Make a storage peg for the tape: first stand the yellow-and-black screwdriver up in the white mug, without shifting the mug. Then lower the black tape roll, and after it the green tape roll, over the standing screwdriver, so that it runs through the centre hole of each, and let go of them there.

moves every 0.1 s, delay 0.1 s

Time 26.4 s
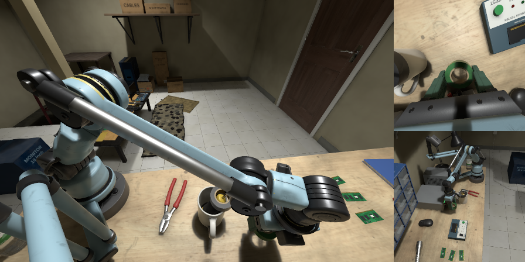C539 R545601285501599515599500488060

R513465505500520499500
R505462509500520499500
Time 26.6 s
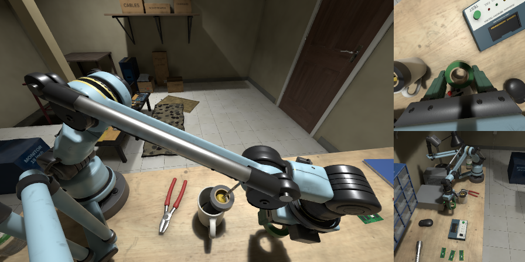C539 R549594286504599516596500474060

R498461512500520500500
R493460514500520500500
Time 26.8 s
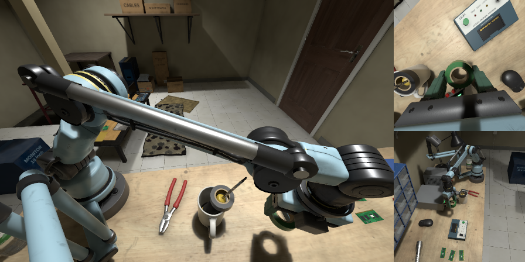C539 R549586288507599515592500460060

R488460515499521501500
R483463516499521501500
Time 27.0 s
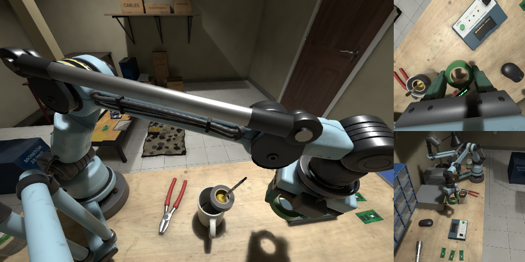C539 R548578291508599513585500447060

R478468515499520500500
R473477515500519500500
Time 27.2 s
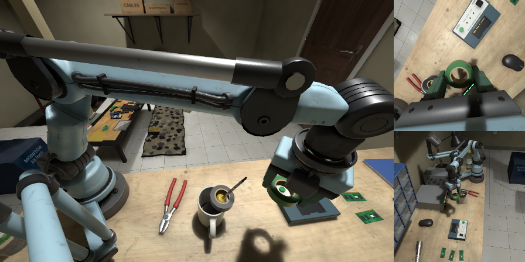C539 R544570294510599511576500435060

R470486513500518501500
R473497509500514501500
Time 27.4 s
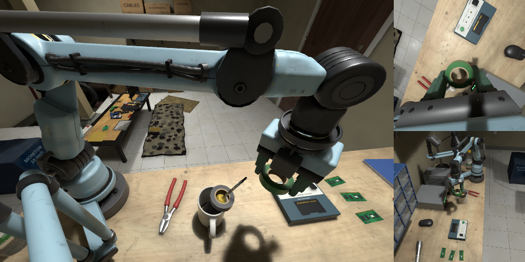C539 R538566297512599510566500425060

R479504506500509501500
R488505503500505501500
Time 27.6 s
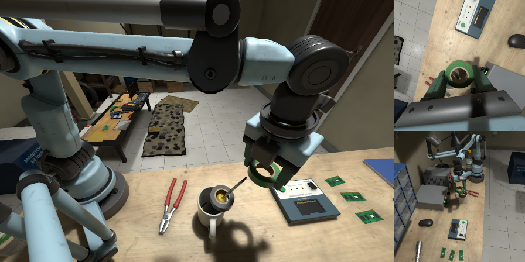C539 R533566299512599508559500419060

hold
hold
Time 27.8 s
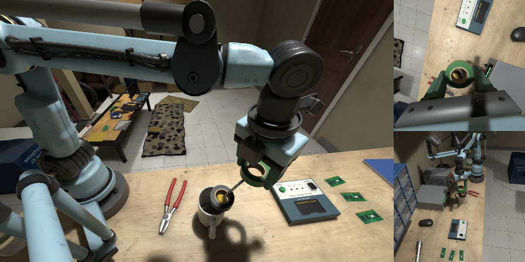C539 R531567299511599508556500417060

hold
R496505500
R491511499
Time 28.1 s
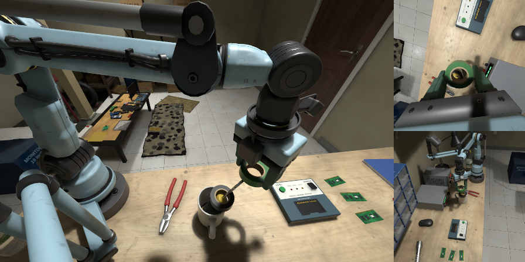C539 R531567299511599508557500418060

R487519498
R485524498
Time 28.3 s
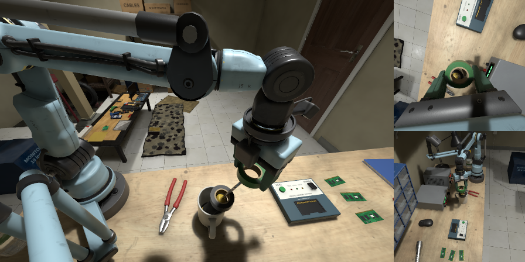C539 R528570299511599508557500418060

R484528498
R483530498
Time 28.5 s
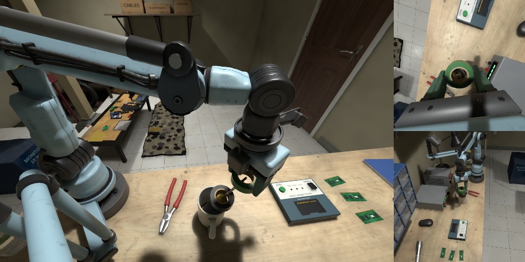C539 R525575299512599508557500418060

R485528499
R488522499
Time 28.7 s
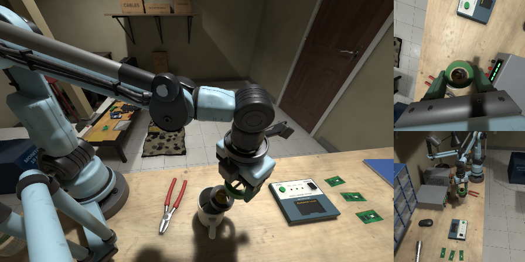C539 R522582298512599508557500418060

R491516499
R493511499500500500534
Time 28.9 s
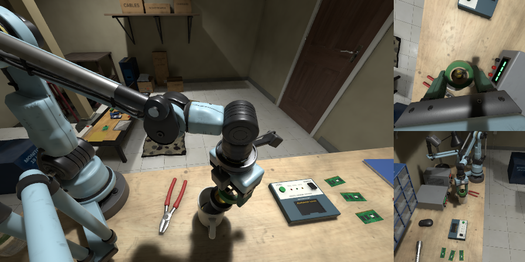C539 R519586298511599508557500418060

R497506500
R499502500
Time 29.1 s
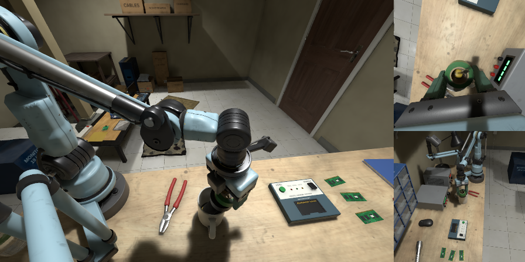C539 R518588298512599508557500418060

hold
hold
